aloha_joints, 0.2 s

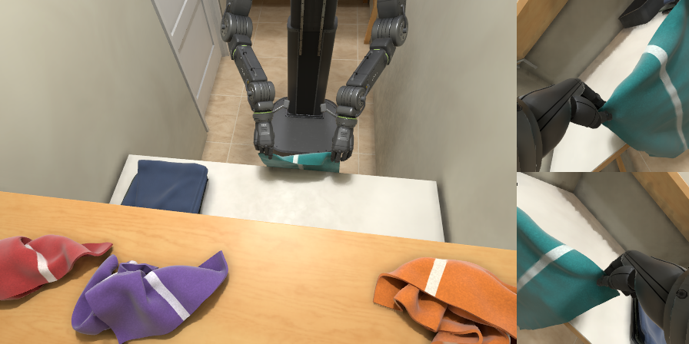R joints 33 11 -37 69 9 -47 25, 643 -93 131, 17 3 -98, 97 17 18, 0, tips 14 46 103, 13 55 105, 5 38 53, -8 36 47, -18 35 43. L joints 28 13 -33 71 3 -47 29, 628 123 111, 17 -1 -98, -98 9 -17, 0, tips 14 -33 104, 18 -44 106, 4 -42 106, -10 -38 102, -23 -39 92. Torso joints 894. Base. Camera 1145 22 977, -45 -15 -88, -15 98 -9
[0.484, 0.218, -0.576, 1.248, 0.056, -0.815, 0.512, 0.00, 0.014, -0.033, 0.104, 0.018, -0.044, 0.106, 0.004, -0.042, 0.106, -0.010, -0.038, 0.102, -0.023, -0.039, 0.092, 0.573, 0.198, -0.638, 1.200, 0.154, -0.812, 0.442, 0.00, 0.014, 0.046, 0.103, 0.013, 0.055, 0.105, 0.005, 0.038, 0.053, -0.008, 0.036, 0.047, -0.018, 0.035, 0.043, 0.894, 0.000, 0.000, 0.000]

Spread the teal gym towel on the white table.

[0.484, 0.216, -0.579, 1.237, 0.052, -0.807, 0.514, 0.00, 0.019, -0.073, 0.077, 0.015, -0.017, 0.091, 0.004, -0.029, 0.098, -0.010, -0.038, 0.102, -0.023, -0.040, 0.092, 0.572, 0.196, -0.637, 1.192, 0.151, -0.804, 0.442, 0.00, 0.020, 0.081, 0.076, 0.021, 0.016, 0.081, 0.005, 0.038, 0.053, -0.009, 0.035, 0.047, -0.018, 0.035, 0.043, 0.869, 0.000, 0.000, 0.000]
